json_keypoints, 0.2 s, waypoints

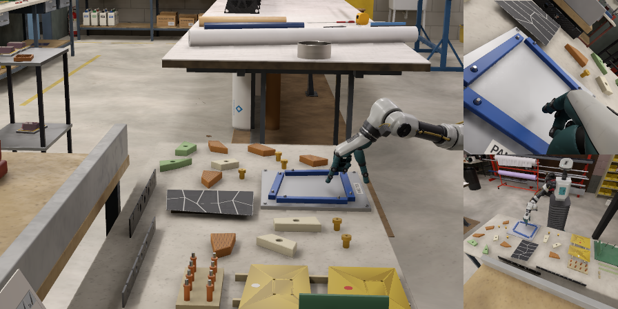R 473 -424 819, 0 -1 -100, 97 -24 0, 67, tips 15 -9 124, 16 102 125, 6 44 78, -10 40 66, -21 39 60. Base. Camera 1254 1555 1473, -21 -94 -27, -98 21 1
{"arm": {"points": [473.7, -422.1, 939.1, 431.1, -413.2, 819.2, 515.4, -434.2, 819.1], "thumb": [15.0, -9.2, 123.8], "index": [16.2, 101.6, 125.1], "middle": [5.9, 43.7, 78.2], "ring": [-9.6, 40.5, 66.0], "little": [-21.4, 38.7, 59.9]}, "base": [0.0, 0.0, 0.000]}

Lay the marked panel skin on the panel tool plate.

{"arm": {"points": [473.6, -422.3, 948.3, 429.2, -413.0, 828.3, 517.0, -434.9, 828.3], "thumb": [14.7, -11.7, 122.9], "index": [15.4, 105.4, 123.6], "middle": [5.9, 43.7, 74.2], "little": [-21.0, 39.1, 59.6]}, "base": [-0.5, -0.1, -0.001]}
